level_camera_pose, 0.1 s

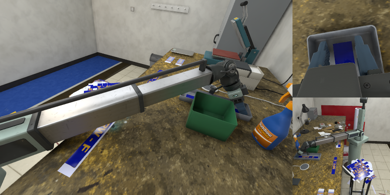R 488 363 472, 60 75 -26, -40 0 -92, 46. Camera 1385, 6 58 81, 100 -10 0
R622591368560575474460500408046

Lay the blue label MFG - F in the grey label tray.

R622589368560575474460500408046
